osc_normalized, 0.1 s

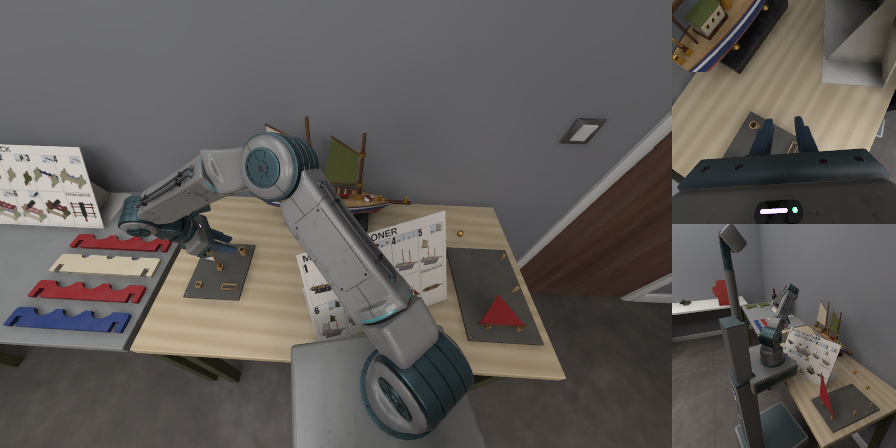R 450 382 198, 20 -50 -84, -92 -38 0, 30. Base. Head -7 51. Camera -1 141 800, 62 -8 -78, -13 -99 0

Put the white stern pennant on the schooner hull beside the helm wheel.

[0.002, 0.032, -0.033, -0.009, 0.004, 0.113, 0.46, 0.000, 0.000, 0.000, 0.000, 0.000]
